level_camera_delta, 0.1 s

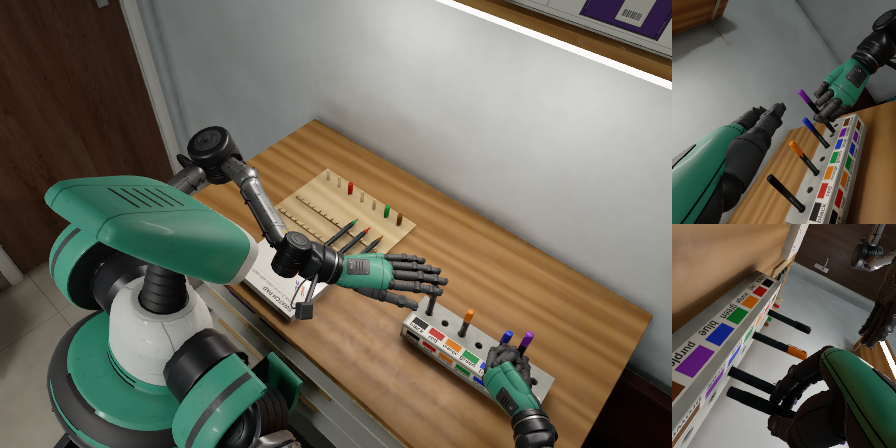R 347 842 417, 55 25 79, -81 -4 58, 8, tips 15 34 125, 23 57 125, 7 58 125, -11 43 56, -22 41 51. L 117 785 494, 47 88 -1, -88 47 3, 30, tips 56 -104 75, 27 -143 96, 4 -153 102, -18 -145 97, -40 -122 85. Base. Camera 970, 1 75 66, 100 -2 0

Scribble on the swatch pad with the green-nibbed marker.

R515504508500502500492t502516494i498491497m499494498r500500500l500500500 L500500500t500500499i500500500m500500500r500500500 B500500500
